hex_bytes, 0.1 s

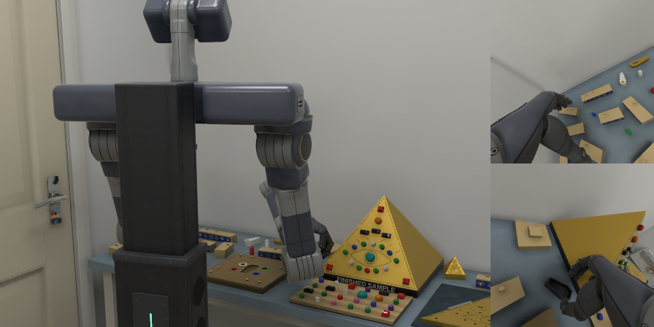R 185 573 1645, 0 100 0, 99 0 14, 47, tips 15 16 124, 24 77 125, 6 78 125, -10 40 66, -21 39 59. L -217 428 1829, 0 100 0, -30 0 -95, 96, tips 15 12 123, 21 -106 124, 4 -106 125, -13 -107 122, -28 -104 102. Base. Camera 1423, 0 18 98, 100 2 0

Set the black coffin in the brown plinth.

7FC7F986F800800800828800800800800800800800800800800800800800800800800800800800800800000800800800800800800800800800800800800800800800800800800
